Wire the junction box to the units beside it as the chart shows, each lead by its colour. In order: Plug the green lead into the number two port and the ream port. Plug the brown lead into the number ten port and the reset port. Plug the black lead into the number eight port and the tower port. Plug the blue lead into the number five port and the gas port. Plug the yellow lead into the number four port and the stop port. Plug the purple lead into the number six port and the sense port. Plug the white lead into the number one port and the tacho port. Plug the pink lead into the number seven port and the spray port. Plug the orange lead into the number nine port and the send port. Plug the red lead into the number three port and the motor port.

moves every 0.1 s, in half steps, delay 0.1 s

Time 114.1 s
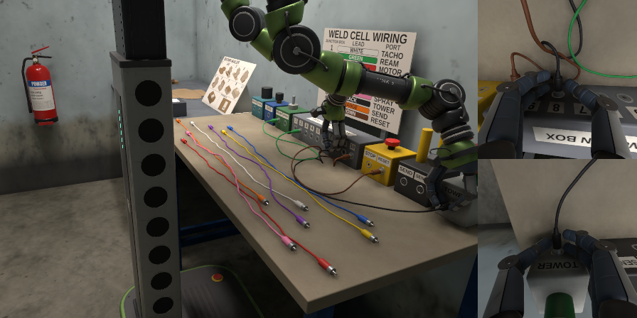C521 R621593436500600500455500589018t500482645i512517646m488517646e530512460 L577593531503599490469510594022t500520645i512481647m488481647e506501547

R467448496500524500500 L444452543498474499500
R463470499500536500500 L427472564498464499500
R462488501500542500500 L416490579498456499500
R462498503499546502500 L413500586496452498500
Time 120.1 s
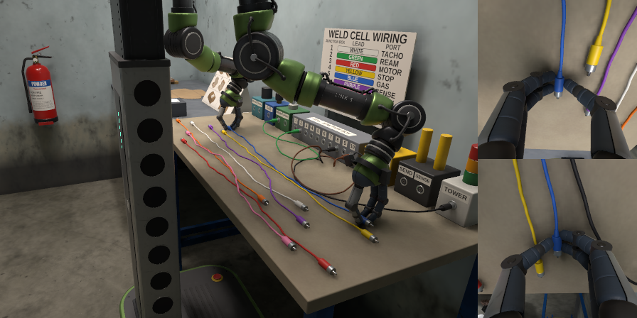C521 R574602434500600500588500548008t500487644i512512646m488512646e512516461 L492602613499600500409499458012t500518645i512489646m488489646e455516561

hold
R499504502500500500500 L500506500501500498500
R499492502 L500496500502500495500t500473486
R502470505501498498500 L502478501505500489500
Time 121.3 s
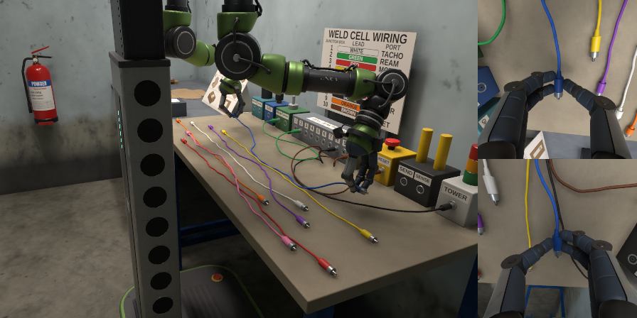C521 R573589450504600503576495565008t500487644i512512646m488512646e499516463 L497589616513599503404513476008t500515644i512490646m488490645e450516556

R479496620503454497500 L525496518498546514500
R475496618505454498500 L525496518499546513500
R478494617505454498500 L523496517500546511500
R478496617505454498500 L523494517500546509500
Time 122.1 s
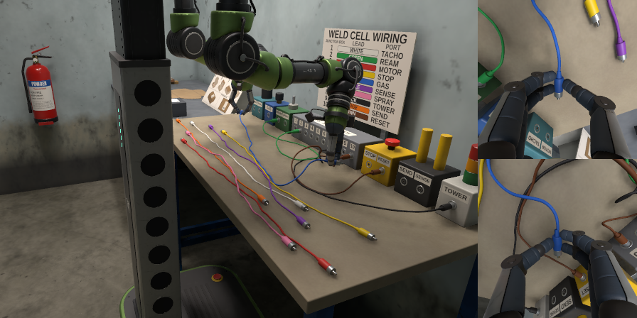C521 R566587489503600508534492594008t500487644i512512646m488512646e496516460 L505588622501600499404501528008t500515644i512490646m488490645e456516563

R477496619502454501500 L524496520502548501500
R479494620502456501500 L524494520500548500500
R479494620499456502500 L525494518502548501500
R479494620496456500500 L525494518500548500500
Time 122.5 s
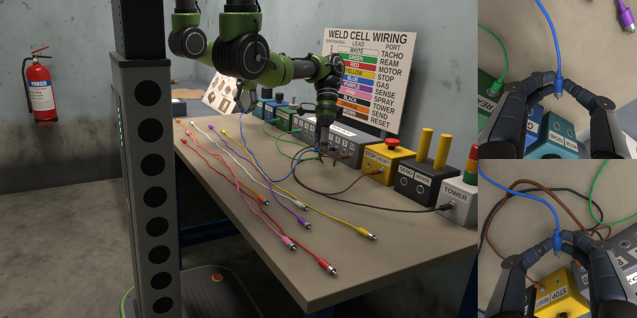C521 R563587508501600509509491599008t500487644i512512646m488512646e502516463 L509587626500600500415500553008t500515644i512490646m488490645e457516564

R480494618494454499500 L524494520501548498500
R478494617492456499500t500525486i500479490m500479490 L524494520501546498500
R478494617492456499500t500520490i500484493m500484493 L522494519501546498500i500516492
R479494615492456499500t500519491 L525496518502548501500
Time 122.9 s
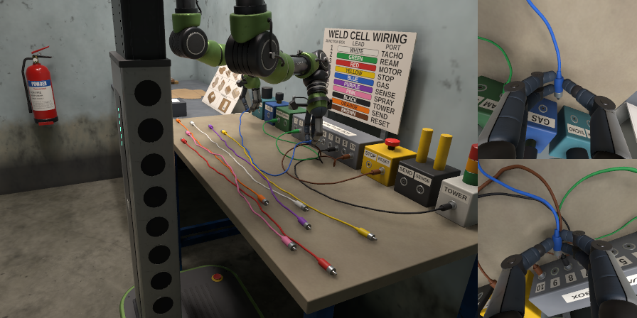C521 R560586528499600505484495599008t500487644i512512646m488512646e508516473 L514586629500600499432500573008t500515644i512490646m488490645e458516565

R482496613494456499500 L525496518502548501500
R493510600496464498500 L529508518500544500500
R506528579498474499500 L537526521501534498500
R517540556500484500500t500522489i500482492m500482492 L537540519501522498500
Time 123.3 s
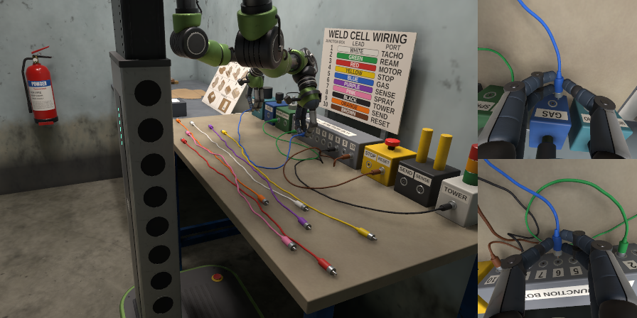C521 R558586546500600500461499592008t500487644i512512646m488512646e513513486 L518586632499600500453500588008t500515644i512490646m488490645e459516565

R521538531t500525486i500480490m500480490 L533540515501512498500
R517528516t500527484i500477489m500477489 L523530508t500479490i500518491m500517492
R509516504501498498500 L512516503t500477488i500520489m500519490
R503506499t500522489i500481492m500481492 Lt500482492i500516492m500515493
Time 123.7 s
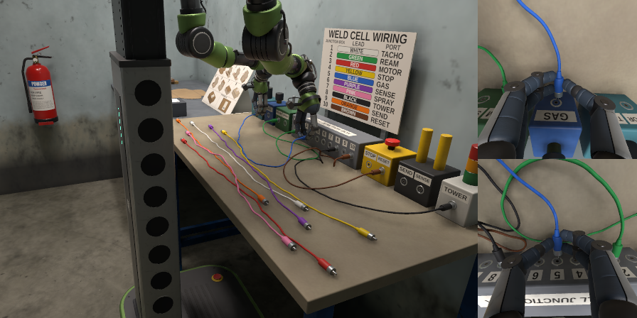C521 R561592554499600500455500589008t500487644i512512646m488512646e517510495 L523592635500600500462500593008t500515644i512490646m488490645e463516568

Rt500519491i500484493m500484493
hold
hold
hold
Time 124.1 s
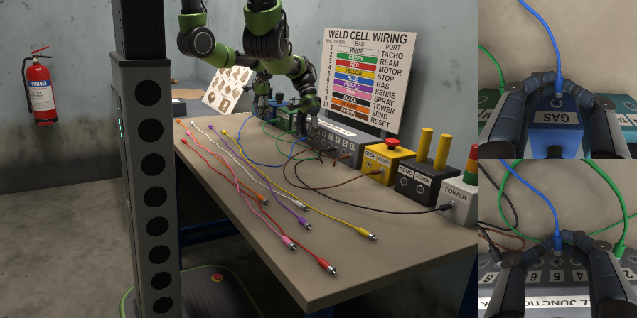C521 R561593554500600500454500589008t500487644i512513646m488512646e517509496 L524593635500600500463500593008t500515644i512490645m488490645e463516569

hold
hold
hold
R500500496 L500496496
hold
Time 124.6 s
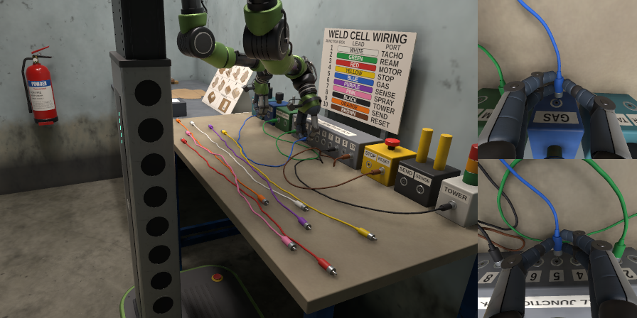C521 R561593554500600500454500589008t500487644i512513646m488512646e517509496 L524593636500600500463500593008t500515644i512490645m488490645e463516569

R500500496
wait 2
R507502499 L506502501500504500500
R513504499 L510504502500506500500
R517504501 L514504502500506500500
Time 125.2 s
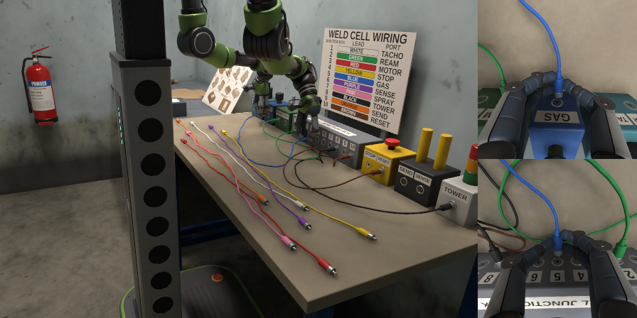C521 R561593554500600500454500589008t500487644i512513646m488512646e518509496 L524593635500600500463500593008t500515644i512490645m488490645e464516569

R514502502 L512502503500506500500
R511502500 L510500502
R508500501 L508500501
R506498501 L506498501
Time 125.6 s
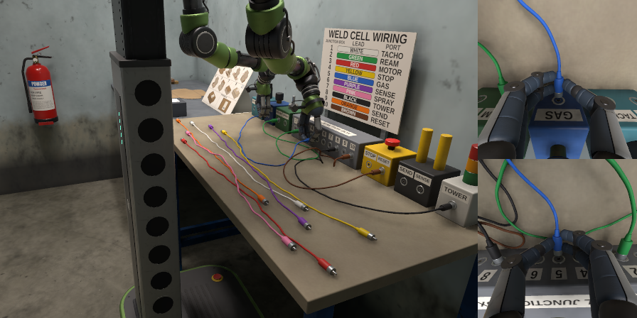C521 R564594554500600500454500589008t500487644i512513646m488512646e519508498 L527594636500600500466500594008t500515644i512490645m488490645e465516570

R506498501 L506498501
R506498501t500518492i500483492m500483492 L506498501
R508498501t500519491i500482491m500482491 L508498501t500481492i500518492m500516493
R508498501t500522489i500479490m500479490 L510496502t500478490i500520490m500518491
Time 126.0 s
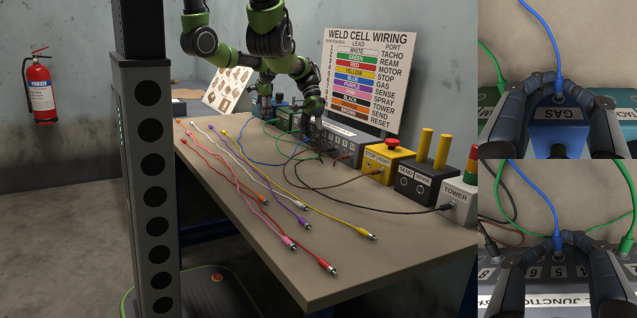C521 R565594555500600500454500589008t500487644i512513646m488512646e520508498 L527594637500600500466500594008t500515644i512490645m488490645e466516571

R510498502t500525487i500478489m500477489 L510496502t500476488i500522489m500520490
R512498503t500526485i500477488m500476488 L511496505t500474486i500523487m500521489
R514498504t500526486 L513496506
R515498505 L516496507
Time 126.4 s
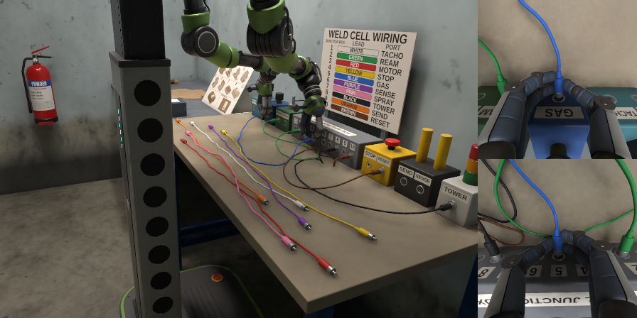C521 R565594555500600500454500589008t500488644i512513646m488512646e521507499 L528594637500600499466500594007t500515644i512490645m488491645e467516571

R517496506 L518494508
R519496506 L520494509
R520496509 L522496510
R522496510 L526496511
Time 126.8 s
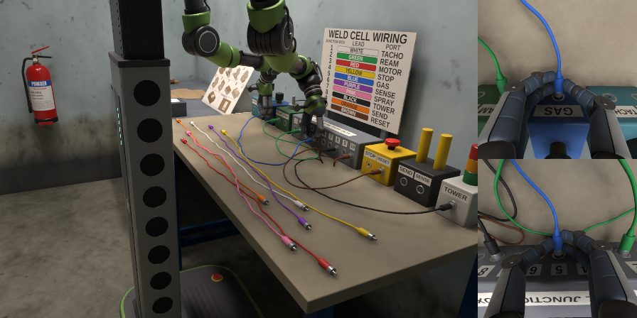C521 R566594555499600499454500589008t500488643i512513646m488512646e521507500 L528594637499600499466500594007t500515644i512490645m488491645e468516572

R523498508 L525496509
R514498504 L515496505
R506498501t500526485m500477489 L508496501t500473486i500521490m500520490
R501500498 L501498498
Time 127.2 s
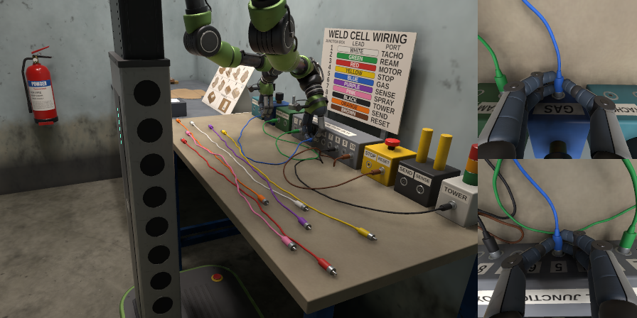C521 R567594555499600499454500589008t500488643i512513646m488512646e522506501 L529594638499600499466501594007t500515644i512490645m488491645e469515573

R495500496 L497498497
R499500497
R503500499 L503498497
hold
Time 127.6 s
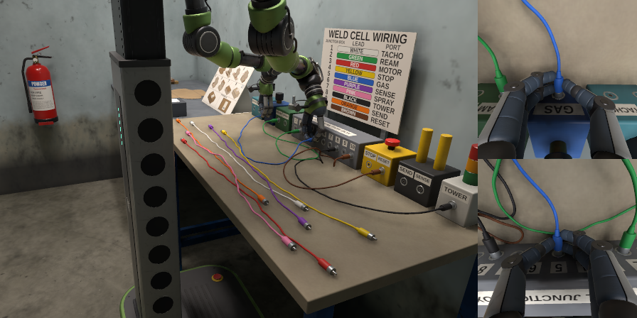C521 R567594555500600500454500589007t500488643i512513646m488513646e521507500 L529594637500600500466500594007t500515644i512490645m488491645e468516572

hold
hold
Rt500520490i500482492m500482492 Lt500480490i500516493m500516493
Rt500507497i500494498m500494498 Lt500493497i500506498m500506498
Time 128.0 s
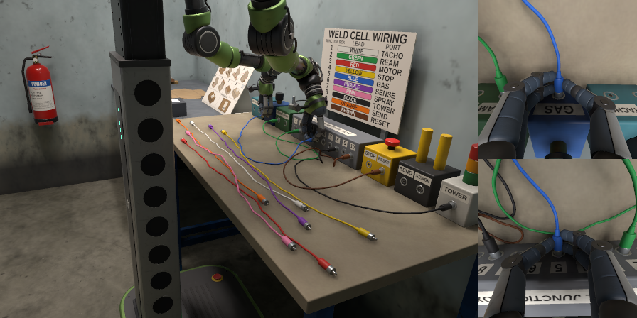C521 R567594555500600500454500589008t500488643i512513646m488513646e521507500 L529594637500600500466500594008t500515644i512490646m488490645e468516572

Rt500499500i500501500m500501500 L503498499t500501500i500499500m500499500
Rt500498500i500502500m500502500 Lt500502500i500498500m500498500
Rt500497500i500503500m500503500 Lt500502500i500497500m500497500
hold
hold
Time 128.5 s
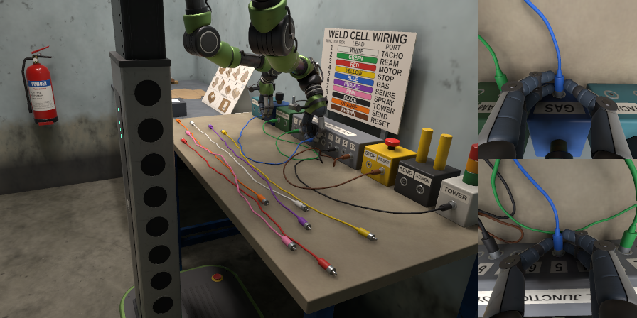C521 R567594556500600500454500589014t500485644i512517647m488516647e521507500 L530594638500600500466500594014t500518644i512487646m488488646e468516572

Rt500501500
R497496497t500499501i500501500m500502500 L497496497
R494486495t500497501 L494486495
R491474491i500501500 L490472493500498500500
